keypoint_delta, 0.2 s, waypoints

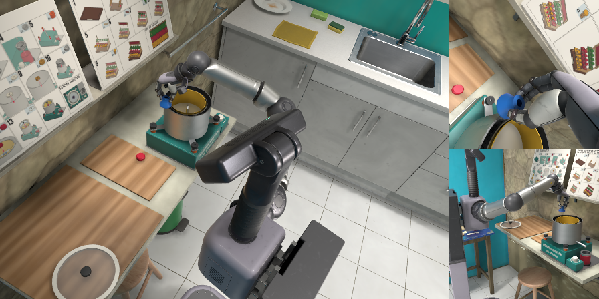R -82 744 882, 0 100 0, -90 0 44, 17, tips 13 23 105, 20 54 105, 6 51 106, -8 35 49. Base. Camera 1020, 12 74 67, 99 -16 0

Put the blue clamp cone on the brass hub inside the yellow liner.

R550512543488500507514500493t500508498i500498499m500494498r500500500 B500500500
